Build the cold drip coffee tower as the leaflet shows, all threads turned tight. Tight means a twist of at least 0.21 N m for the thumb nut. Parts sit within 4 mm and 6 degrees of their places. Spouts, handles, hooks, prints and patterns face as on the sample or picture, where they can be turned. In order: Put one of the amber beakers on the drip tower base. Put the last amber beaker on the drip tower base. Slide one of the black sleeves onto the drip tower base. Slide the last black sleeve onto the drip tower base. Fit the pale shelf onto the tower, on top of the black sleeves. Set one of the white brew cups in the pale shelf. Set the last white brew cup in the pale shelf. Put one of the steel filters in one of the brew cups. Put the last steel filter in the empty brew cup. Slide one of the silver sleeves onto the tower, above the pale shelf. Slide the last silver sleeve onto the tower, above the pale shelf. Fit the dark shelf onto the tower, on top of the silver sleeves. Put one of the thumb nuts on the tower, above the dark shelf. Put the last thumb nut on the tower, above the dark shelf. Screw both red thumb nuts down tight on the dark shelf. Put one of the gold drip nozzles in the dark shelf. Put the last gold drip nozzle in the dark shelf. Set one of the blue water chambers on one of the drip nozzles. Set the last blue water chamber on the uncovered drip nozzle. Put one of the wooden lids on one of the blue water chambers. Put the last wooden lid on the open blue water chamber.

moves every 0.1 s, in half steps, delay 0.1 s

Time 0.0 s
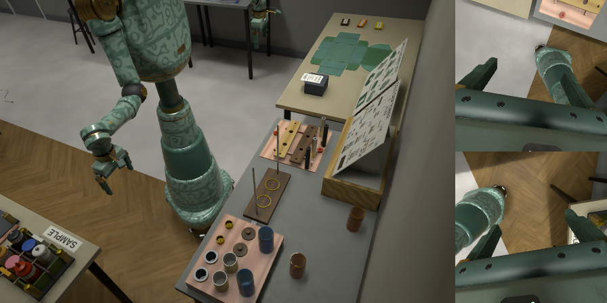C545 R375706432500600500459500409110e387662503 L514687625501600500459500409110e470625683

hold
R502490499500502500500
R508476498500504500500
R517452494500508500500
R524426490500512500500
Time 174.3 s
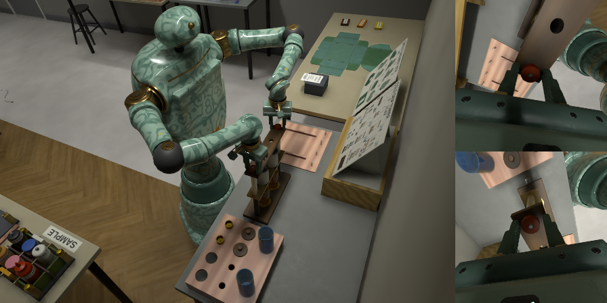C545 R494723449500600500414500551040e436655409 L522723505501600500400501510040e545656573

R498500501500390500500 L498498501500390500500
R498500501500390500500 L498498501500390500500
R501498502500390500500 L500498500500390500500
R500498500500390500500 L500498500500390500500
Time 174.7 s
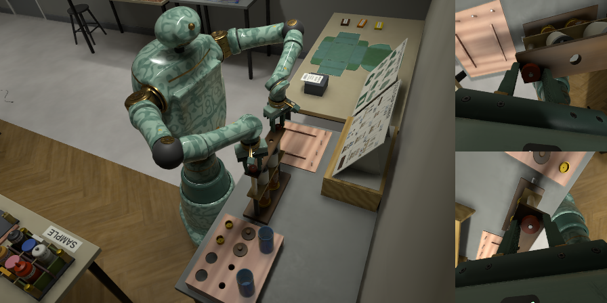C545 R494723449500600500405500470040e436651409 L522723505501600500426501432040e544649571

R500500500500394500460 L500498500500394500460
R498500501500428500500 L500498500500428500500
R500498500500472500500 L500500500500472500500
hold
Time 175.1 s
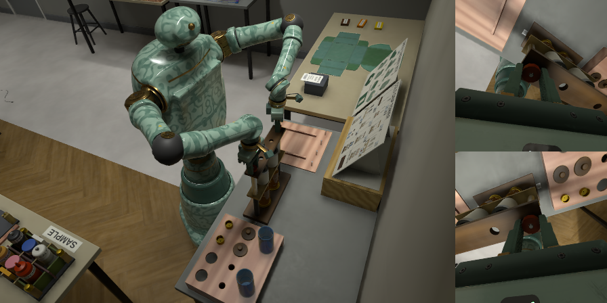C545 R494723449500600500450500413028e437647410 L522723505500600501491501400029e543643569

R500498500500502500500 L501500502500504500500
R500498500500540500500 L498500501500540500500
R500498500500588500500 L498500501500588500500
R498498501500612500500 L498500501498612501500
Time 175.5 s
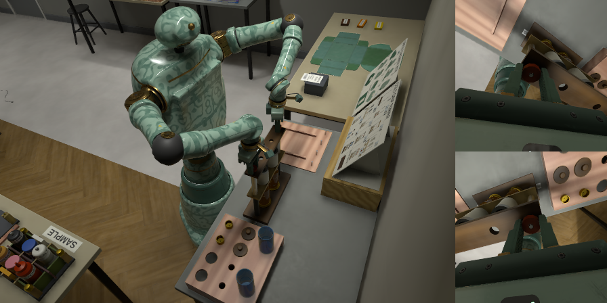C545 R494723449500600500440500420027e437648410 L522723505501600501480501402029e543644570

R498498501500618500500 L498500501500618500500
R498498501500618500500 L498500501500618500500
R498498501500618500500 L498500501501618502500
R498498501500618500500 L497500499501618502500
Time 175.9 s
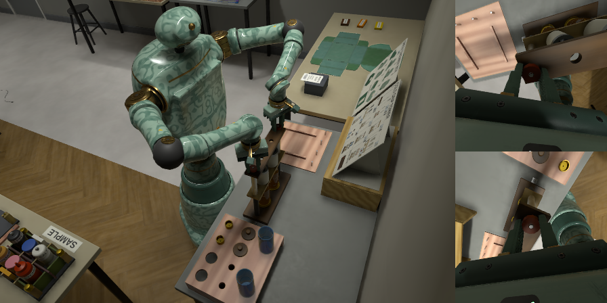C545 R494723449500600500400500494027e436652409 L523723505501600500412501453029e545651572

R498498501500618500500 L497500499500618500500
R498498501500618500500 L497500499498618501500
R498498501500618500500 L496500500501618502500
R498498501500618500500 L496500500501618502500e500540504
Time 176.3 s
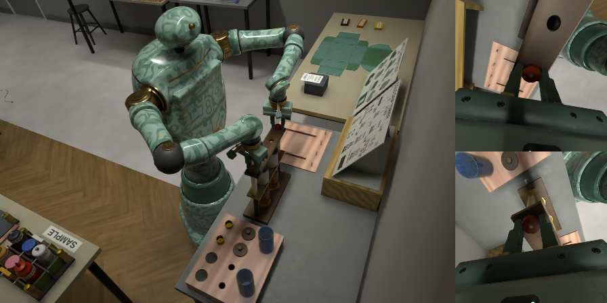C545 R494723449500600499433500575027e436656408 L523723505501600500408501540029e545658573

R498498501500618500500e494532496 L496500500501618502500
R498498501500618500500 L496500500501618502500
R498498501502618499500 L494500501501618502500
R498500501500618500500 L494500501501618502500
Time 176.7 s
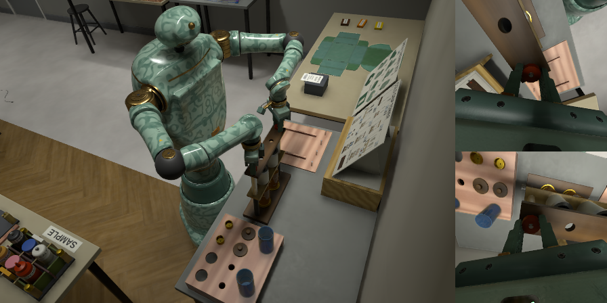C545 R494723449500600499517501599027e435662408 L523723505501600500474500597029e545665574

R498500501500618500500 L494500501501618502500
R498500501502618499500 L494500501501618502500
R498500501500618500500 L494500501501618502500
R498500501500616500500 L495500503501618502500
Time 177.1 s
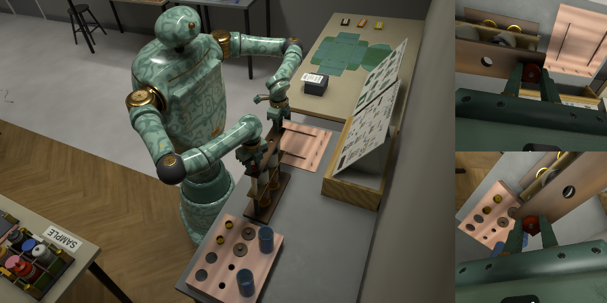C545 R494723449500600500588500548027e434668408 L523723505501600500559500580029e544672574

R498500501500616500500 L495500503501618502500
R498500501500618500500 L495500503501618502500e492538497
R498500501500618500500 L495500503501618502500
R498500501500618500500 L495500503501618502500
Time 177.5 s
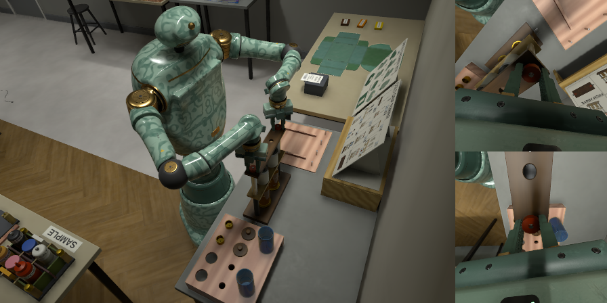C545 R494723449500600500587500452027e434677409 L523723505501600500600499493029e543681573

R498500501500614500500 L495500503501614502500
R498500501500578500500 L495500503501578502500
R498500501500530500500 L496500502500532500500
hold
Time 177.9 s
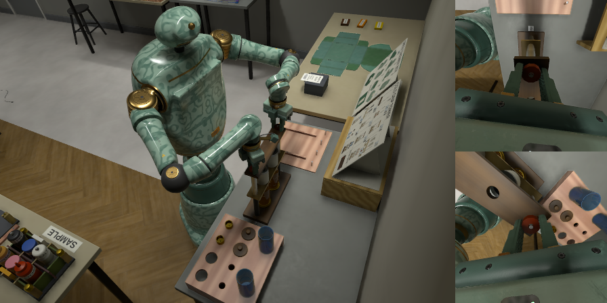C545 R494723449500600500539500408027e434681410 L523723505501600500574499433029e541685573

R498500501500500500500
R498500501500500500513 L496500502501498502511
hold
R500498500500496500500 L496500502500496500500
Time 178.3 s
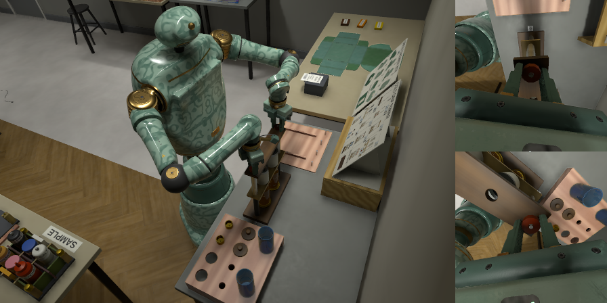C545 R494724449500600500537500407040e434681410 L523723505500600500572500431040e541685573

R500498500500460500500 L498498501500460500500e501494502
R498498501500412500500 L500498500500412500500
R498498501499388498500 L500500500500388500500
R500498500499384498500 L498500501500382500500
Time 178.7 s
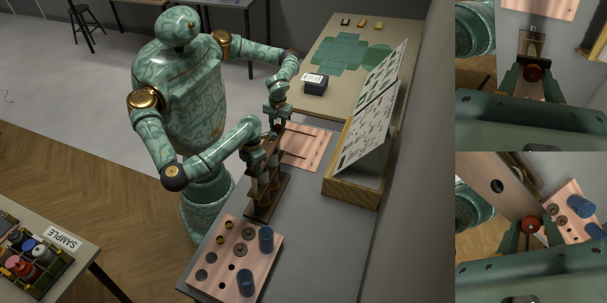C545 R494723449500600500565500424040e434678410 L522723505500600500591500458040e542683573

R500498500500384500500 L499498503500382500500
R500498500500384500500 L501498502499382498500
R498498501500382500500 L500498500500382500500e505470497
R498498501500382500500 L500498500500384500500
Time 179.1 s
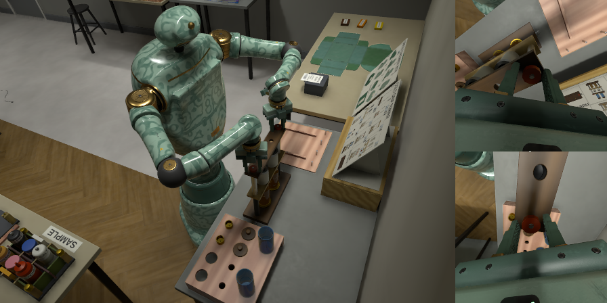C545 R494723449500600500600500502040e434671408 L522724505501600500589500545040e544675574

R500498500500384500500 L500498500500384500500
R501498502500384500500 L498498501500382500500
R499498503500384500500 L498498501500382500500
R498498501500384500500 L500498500500384500500
